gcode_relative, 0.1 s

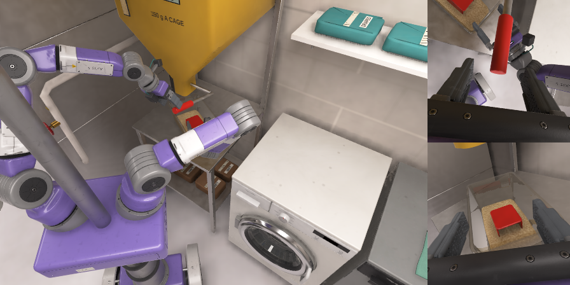R 460 -360 164, 97 10 -21, 10 -100 -1, 94. L 353 -254 392, 18 -43 -89, -64 -74 22, 70. Camera -436 -311 1037, 65 -9 -75, -16 -99 -2

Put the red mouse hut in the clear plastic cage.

T1 G91 G1 X-13.5 Y-2.9 Z3.1 A0.5 B0.0 C-0.4 S93.6
